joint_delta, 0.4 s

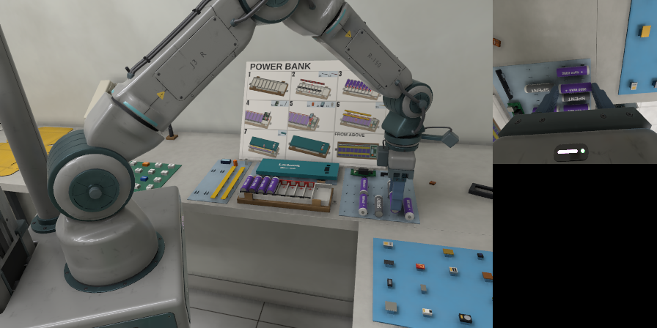R joints -16 48 -9 86 9 47 31, 638 99 41, 0 0 -100, -46 -89 0, 64. Torso joints 525. Base. Camera 221 -528 501, 13 88 -46, 98 -19 -8

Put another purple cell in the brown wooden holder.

R457431495588496482532491 B500500500
